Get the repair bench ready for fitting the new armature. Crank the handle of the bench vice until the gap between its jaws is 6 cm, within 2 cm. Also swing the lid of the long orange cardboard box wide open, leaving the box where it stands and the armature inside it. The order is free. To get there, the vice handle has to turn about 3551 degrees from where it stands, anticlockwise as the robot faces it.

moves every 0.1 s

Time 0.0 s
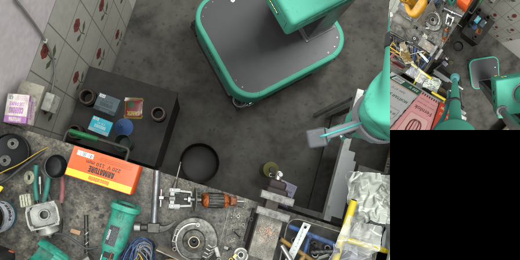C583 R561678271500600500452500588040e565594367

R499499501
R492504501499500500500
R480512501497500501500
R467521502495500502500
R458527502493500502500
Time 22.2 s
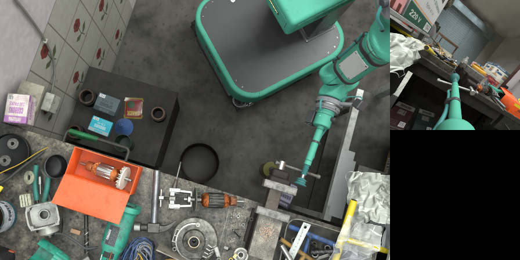C583 R568751248464500407434429526040e593653329

R465540512
R453525515
R448503516
R450483516
R461464513
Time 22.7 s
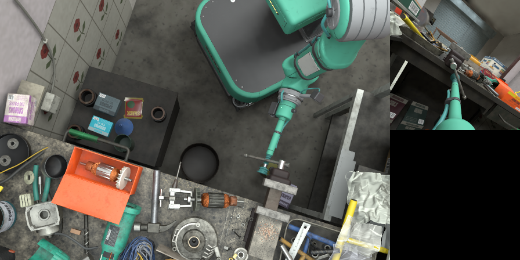C583 R544755255464500407434429525040e574661325

R474452509
R495445502
R514446496
R534458491
R545473488
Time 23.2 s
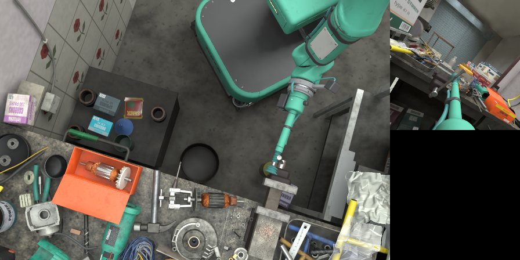C583 R550731254464500407434429525040e573636335

R551494486e542499502
R549514487e541516492
R538534490
R524546494
R503552500
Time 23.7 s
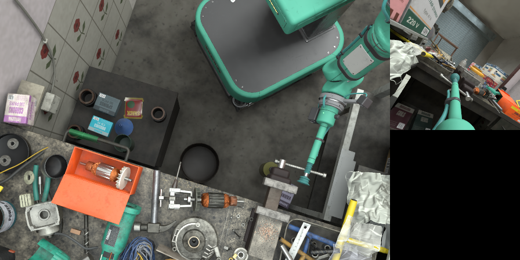C583 R570745248464500407434429526040e593647331

R484550506
R465539512
R453524515
R448503517
R450484516
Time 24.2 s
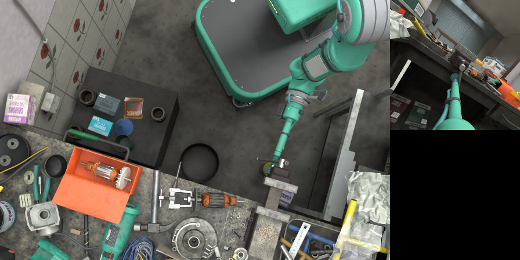C583 R549758254464500407434429525040e579663325

R460464513
R474452509
R495445502
R514447496
R533457491
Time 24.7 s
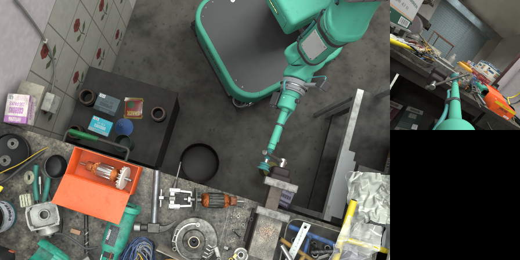C583 R543736256465500407434429525040e570640333

R545473488
R551494486
R549514487e542517492
R538534490e536534482
R524547494
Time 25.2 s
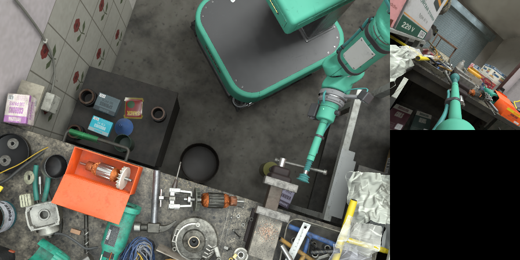C583 R569740249464500407434429526040e591641333

R503552501
R484549506
R465539511
R454524515
R449503517
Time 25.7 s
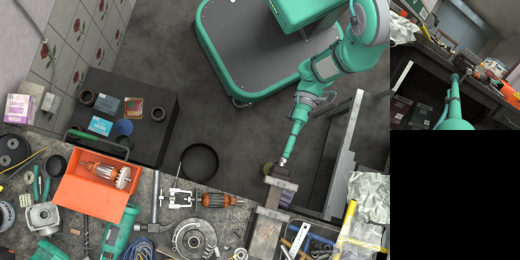C583 R555760254464500407434429525040e585664325

R449484517
R460464513
R474451508
R495445502
R514447497
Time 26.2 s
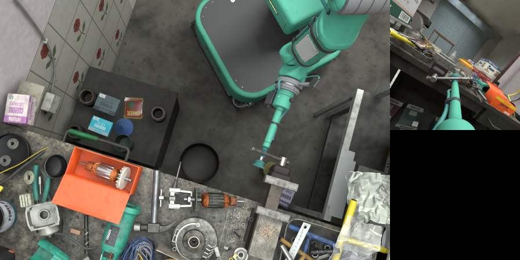C583 R542739258464501407434429525040e568645330

R533457491
R545473487
R550495486e543499502
R548511487e540513494
R530511493
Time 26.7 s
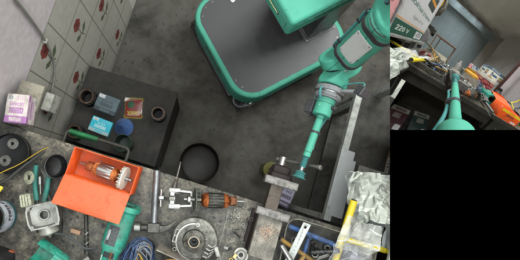C583 R566733251464500407434429525040e588637335

R509504499
R499499501
hold
R498498502
R492492512501500499500
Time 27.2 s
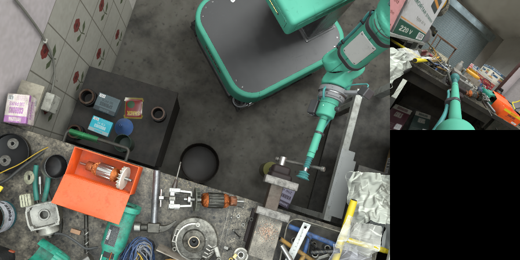C583 R566733252464500407434429525040e590638334

R487486524503500499500
R494488536505500498500
R505493544506500498500
R506489549507501498500
R501481549506501498500
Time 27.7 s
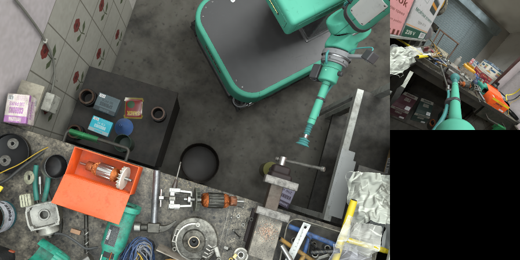C583 R565728271465511407432429518040e590624347

R498473544
R498470535501500499500
R498479519
hold
R499499500
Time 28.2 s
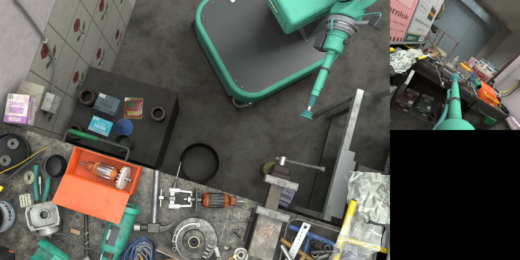C583 R565717286465514407430430515040e588610363

hold
hold
hold
hold
hold
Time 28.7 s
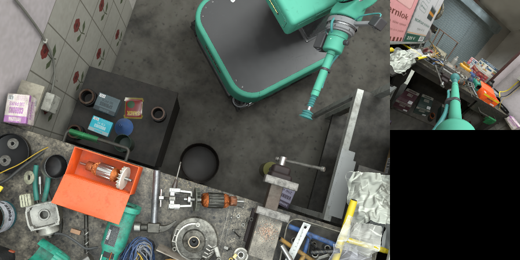C583 R565717286465514407430430516040e588611363

hold
hold
hold
hold
hold
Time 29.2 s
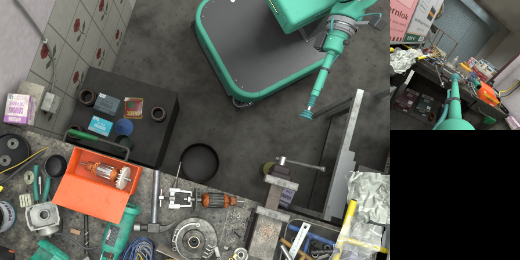C583 R565717286465514407430430516040e588611363

done
